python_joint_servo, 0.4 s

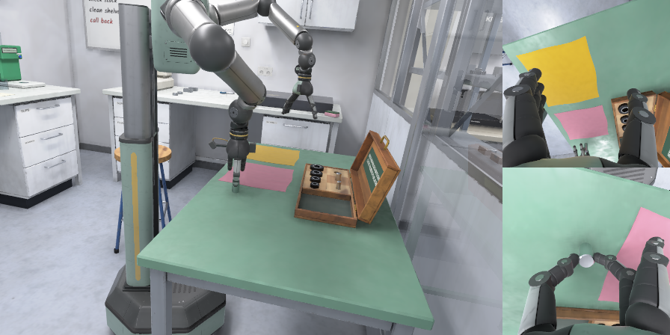R joints 46 73 -89 132 -63 -35 53, 260 -297 47, 0 3 -100, 5 100 3, 19, tips 0 -19 145, 23 93 137, 0 18 146, -23 93 137. L joints 114 21 -135 93 -53 20 -58, 571 169 204, 0 0 -100, 79 -61 0, 126, tips 0 76 145, 23 -74 147, 0 -74 147, -23 -74 147. Torso joints 854. Base. Camera 183 -1344 465, 11 94 -33, 99 -9 8
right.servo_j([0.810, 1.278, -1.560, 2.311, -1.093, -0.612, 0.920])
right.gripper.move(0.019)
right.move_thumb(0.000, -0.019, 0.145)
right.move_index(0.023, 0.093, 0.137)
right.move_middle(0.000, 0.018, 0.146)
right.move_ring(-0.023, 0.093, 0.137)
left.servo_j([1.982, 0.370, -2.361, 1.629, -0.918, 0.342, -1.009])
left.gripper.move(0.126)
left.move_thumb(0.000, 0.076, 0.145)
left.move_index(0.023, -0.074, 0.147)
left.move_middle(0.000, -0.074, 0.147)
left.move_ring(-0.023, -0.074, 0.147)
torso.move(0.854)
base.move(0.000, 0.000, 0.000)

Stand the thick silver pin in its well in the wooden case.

right.servo_j([0.984, 1.239, -1.521, 2.382, -1.304, -0.484, 1.125])
right.gripper.move(0.004)
right.move_thumb(0.000, -0.006, 0.140)
right.move_index(0.023, 0.090, 0.139)
right.move_middle(0.000, -0.001, 0.139)
right.move_ring(-0.023, 0.090, 0.139)
left.servo_j([1.981, 0.369, -2.362, 1.627, -0.918, 0.343, -1.011])
